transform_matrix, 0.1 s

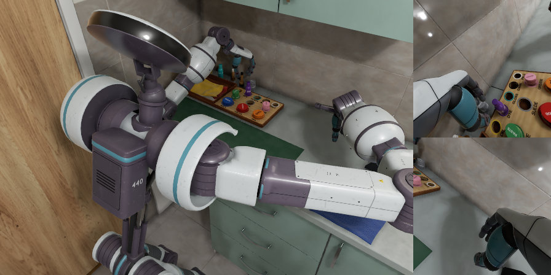R 716 -371 112, 0 0 -100, 100 7 0, 40, tips 21 28 153, 30 88 154, 6 88 155. L 898 182 133, 4 -1 -100, -79 61 -4, 34, tips 22 -31 154, 30 -85 155, 5 -85 155. Base. Camera -392 -560 1004, 59 46 -66, 58 -81 -5
right matrix: -0.072 0.997 -0.003 0.716 0.997 0.072 -0.003 -0.371 -0.002 -0.003 -1.000 0.112; gripper: 0.040; thumb: 0.021 0.028 0.153; index: 0.030 0.088 0.154; middle: 0.006 0.088 0.155
left matrix: -0.615 -0.788 0.038 0.898 -0.789 0.615 -0.012 0.182 -0.014 -0.037 -0.999 0.133; gripper: 0.034; thumb: 0.022 -0.031 0.154; index: 0.030 -0.085 0.155; middle: 0.005 -0.085 0.155
base: 0.000 0.000 0.000

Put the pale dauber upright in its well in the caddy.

right matrix: -0.072 0.997 -0.003 0.716 0.997 0.072 -0.003 -0.371 -0.003 -0.003 -1.000 0.112
left matrix: -0.476 -0.879 0.041 0.900 -0.880 0.475 -0.018 0.194 -0.004 -0.045 -0.999 0.134; gripper: 0.033
